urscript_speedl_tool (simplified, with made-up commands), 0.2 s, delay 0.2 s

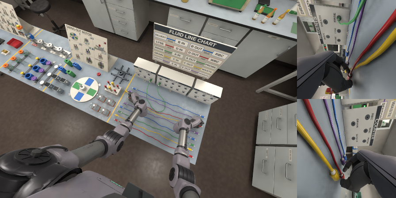R 402 904 132, 72 63 -30, 52 -20 83, 10, tips 15 29 124, 22 64 125, 5 44 74, -11 40 66, -27 38 59. L -160 909 368, -73 63 26, -16 20 -97, 9, tips 14 -30 124, 22 -64 126, 5 -44 74, -11 -40 66, -27 -37 60. Base. Camera 925, 0 93 36, 100 0 0

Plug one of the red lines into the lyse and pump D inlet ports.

right: speedl(in_tool([0.007, 0.000, 0.008, 0.00, 0.00, 0.00]), a=5)
right: rq_move(230)
right: set_thumb([0.000, 0.000, 0.000])
right: set_index([0.000, 0.000, 0.000])
right: set_middle([0.000, 0.000, 0.000])
right: set_ring([0.000, 0.000, 0.000])
right: set_little([0.000, 0.000, 0.000])
left: speedl(in_tool([0.005, 0.000, 0.000, 0.00, 0.00, 0.00]), a=5)
left: rq_move(229)
left: set_thumb([0.000, 0.000, 0.000])
left: set_index([0.000, 0.000, 0.000])
left: set_middle([0.000, 0.000, 0.000])
left: set_ring([0.000, 0.000, 0.000])
left: set_little([0.000, 0.000, 0.000])
set_base([0.000, 0.000, 0.00])
